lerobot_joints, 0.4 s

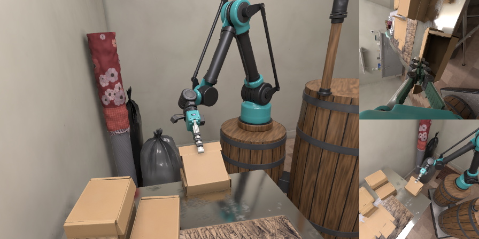R joints -70 24 150 55 70 14, 219 558 116, -61 59 -53, 38 -38 -85, 0. Camera -180 1179 535, 57 -73 -37, -80 -59 -7
{"j1.pos": -70.0, "j2.pos": 23.9, "j3.pos": 150.5, "j4.pos": 55.3, "j5.pos": 69.6, "j6.pos": 13.8, "grip.pos": 0}

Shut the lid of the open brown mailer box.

{"j1.pos": -70.0, "j2.pos": 23.9, "j3.pos": 150.5, "j4.pos": 55.2, "j5.pos": 69.4, "j6.pos": 13.9, "grip.pos": 21}
